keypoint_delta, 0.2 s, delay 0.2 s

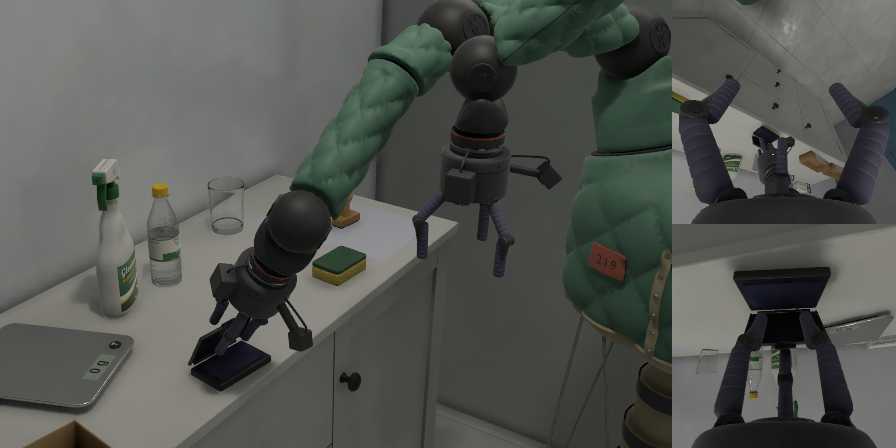R -139 648 1031, -42 85 32, -22 24 -94, 44. L 175 500 980, 0 100 0, 54 0 -84, 102. Camera 708, 1 42 91, 100 -2 0

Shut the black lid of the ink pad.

R511500491521516497519514471 L500500500500500500500500500
